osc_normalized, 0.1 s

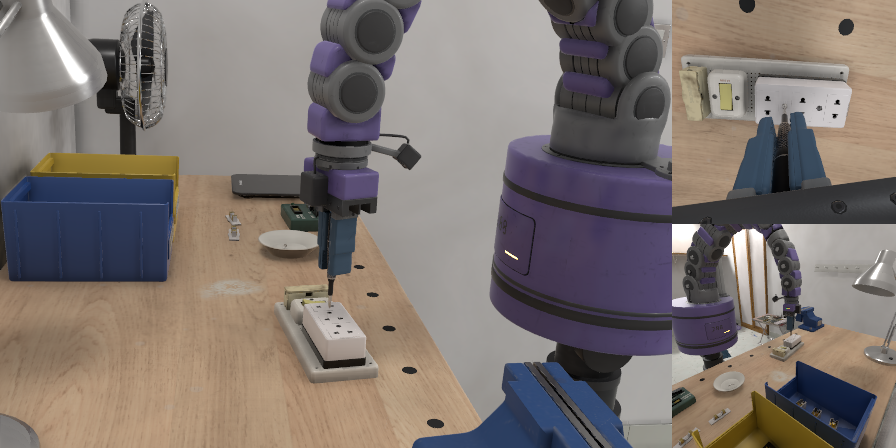R 473 214 121, 0 0 -100, -38 92 0, 14. Base. Camera 617 1092 443, -15 -94 -29, -99 14 6

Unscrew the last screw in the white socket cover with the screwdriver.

[-0.001, 0.007, -0.002, -0.002, -0.001, -0.327, 0.91, 0.000, 0.000, 0.000]
